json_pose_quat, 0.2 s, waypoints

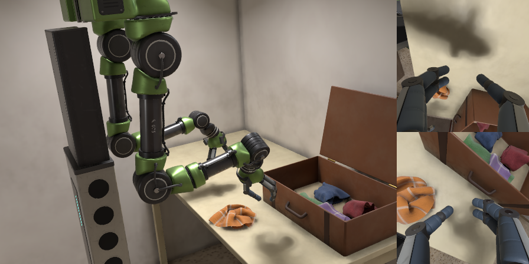R 429 -194 142, 48 1 -88, 58 -76 31, 35, tips 0 -26 145, 12 25 147, -12 25 147. L 458 174 123, 1 -26 -97, 98 20 -4, 50, tips 0 34 146, 12 -33 147, -12 -33 147. Base. Camera -268 -1254 815, 38 87 -31, 90 -43 -9
{"right": {"position": [0.429, -0.194, 0.142], "rotation": [0.084, 0.908, 0.340, 0.232], "gripper": 0.035, "thumb": [0.000, -0.026, 0.145], "index": [0.012, 0.025, 0.147], "middle": [-0.012, 0.025, 0.147]}, "left": {"position": [0.458, 0.174, 0.123], "rotation": [0.087, 0.626, 0.769, -0.098], "gripper": 0.050, "thumb": [0.000, 0.034, 0.146], "index": [0.012, -0.033, 0.147], "middle": [-0.012, -0.033, 0.147]}, "base": [0.000, 0.000, 0.000]}

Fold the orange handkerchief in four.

{"right": {"position": [0.409, -0.190, 0.126], "rotation": [0.149, 0.735, 0.567, 0.339], "thumb": [0.000, -0.027, 0.145], "index": [0.012, 0.026, 0.147], "middle": [-0.012, 0.026, 0.147]}, "left": {"rotation": [0.085, 0.625, 0.770, -0.101], "gripper": 0.052, "thumb": [0.000, 0.035, 0.146], "middle": [-0.012, -0.034, 0.147]}, "base": [0.000, 0.001, 0.000]}
